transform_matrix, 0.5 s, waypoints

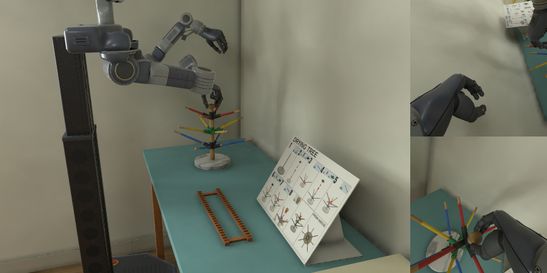R 464 189 303, 0 0 -100, 99 16 0, 25, tips 15 27 124, 24 67 125, 6 67 124, -10 42 57, -22 42 51. L 564 411 534, 56 16 -82, -53 82 -20, 18, tips 15 -30 124, 24 -64 126, 6 -64 125, -10 -40 66, -21 -39 60. Base. Camera 158 -1484 718, 15 94 -32, 99 -17 -3
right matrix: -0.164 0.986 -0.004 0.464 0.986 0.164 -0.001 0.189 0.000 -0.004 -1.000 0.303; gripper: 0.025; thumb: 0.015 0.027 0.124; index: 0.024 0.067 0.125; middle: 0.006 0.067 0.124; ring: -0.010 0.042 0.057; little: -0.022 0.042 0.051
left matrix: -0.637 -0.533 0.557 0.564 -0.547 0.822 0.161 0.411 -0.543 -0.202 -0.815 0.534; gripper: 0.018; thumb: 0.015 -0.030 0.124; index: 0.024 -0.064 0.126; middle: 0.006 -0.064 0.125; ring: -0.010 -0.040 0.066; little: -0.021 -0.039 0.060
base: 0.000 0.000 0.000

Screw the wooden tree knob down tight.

right matrix: 0.174 0.985 0.000 0.465 0.985 -0.174 -0.007 0.189 -0.007 0.001 -1.000 0.304; gripper: 0.011; thumb: 0.017 0.041 0.120; index: 0.023 0.060 0.123; middle: 0.006 0.061 0.122; ring: -0.010 0.043 0.056; little: -0.021 0.041 0.052
left matrix: -0.637 -0.533 0.557 0.565 -0.547 0.822 0.161 0.410 -0.543 -0.202 -0.815 0.534; gripper: 0.019; index: 0.024 -0.065 0.126; ring: -0.010 -0.040 0.065
